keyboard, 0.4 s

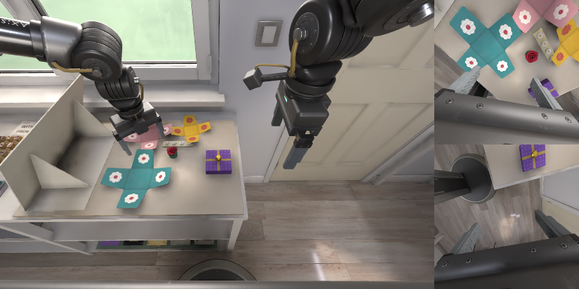R 141 290 253, 0 100 0, 0 0 100, 110. L -227 433 371, 0 100 -1, 78 0 63, 103. Base. Head 0 50. Camera 609, 0 77 64, 100 0 0

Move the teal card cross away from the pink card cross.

L> a37 f61 w33 e22
